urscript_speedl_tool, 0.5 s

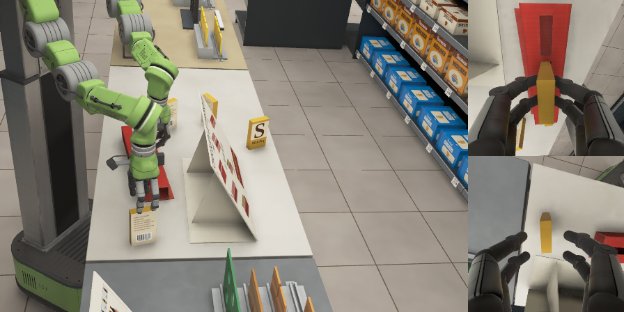R -153 913 1146, 0 100 0, -37 0 93, 55, tips 19 -36 147, 18 35 146, -18 36 147, -18 -35 147. L -173 924 1445, -14 98 13, -96 -10 -27, 16, tips 18 15 146, 18 -17 146, -18 -15 146, -18 17 146. Base. Camera 1864, 5 55 83, 100 -9 0

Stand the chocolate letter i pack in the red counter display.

speedl(in_tool([0.000, 0.001, 0.000, 0.00, 0.00, 0.00]), a=5) # right
rq_move(143) # right
set_thumb([0.000, 0.000, 0.000]) # right
set_index([0.000, 0.000, 0.000]) # right
set_middle([0.000, 0.000, 0.000]) # right
set_ring([0.000, 0.000, 0.000]) # right
speedl(in_tool([-0.017, 0.011, 0.057, 0.14, 0.29, 0.00]), a=5) # left
rq_move(253) # left
set_thumb([0.000, 0.000, 0.000]) # left
set_index([0.000, 0.000, 0.000]) # left
set_middle([0.000, 0.000, 0.000]) # left
set_ring([0.000, 0.000, 0.000]) # left
set_base([0.000, 0.000, 0.000])
